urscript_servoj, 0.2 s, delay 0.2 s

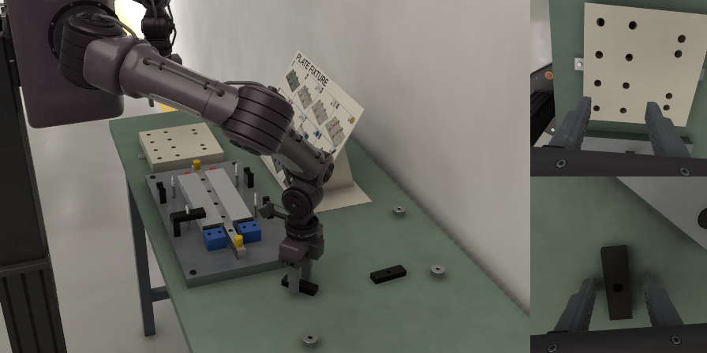R joints 75 45 -120 88 -49 -9 2, 436 -265 19, 0 0 -100, 76 65 0, 46. L joints 95 97 -117 121 -71 -12 22, 301 411 167, 0 0 -100, 100 0 0, 53. Torso joints 915. Base. Camera -27 -1352 963, 29 81 -50, 94 -33 0
servoj([1.3161, 0.7852, -2.0909, 1.5279, -0.8631, -0.1556, 0.0268]) # right
rq_move(149) # right
servoj([1.6652, 1.6939, -2.0493, 2.1113, -1.2372, -0.2091, 0.3837]) # left
rq_move(131) # left
set_torso([0.915])
set_base([0.000, 0.000, 0.0000])

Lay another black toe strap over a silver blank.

servoj([1.3055, 0.7764, -2.0912, 1.5145, -0.8552, -0.1563, 0.0235]) # right
rq_move(242) # right
set_base([0.000, 0.000, -0.0002])
